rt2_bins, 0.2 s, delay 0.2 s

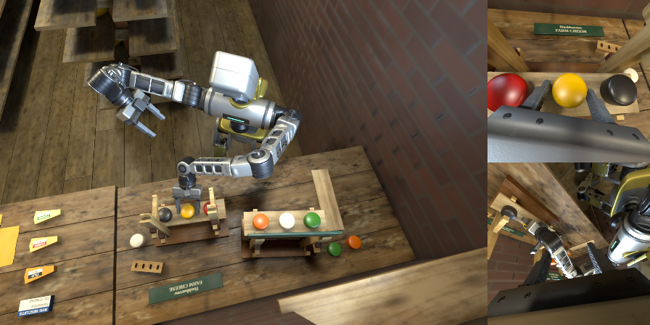R 299 -244 395, 2 60 -80, -100 0 -3, 69. L 509 -87 127, 65 14 -75, 21 -98 -1, 69. Base. Camera 693 168 1119, -43 -9 -90, -28 96 4

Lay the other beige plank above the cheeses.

0 128 128 128 128 128 128 95 120 127 137 128 128 128 95 128 128 128
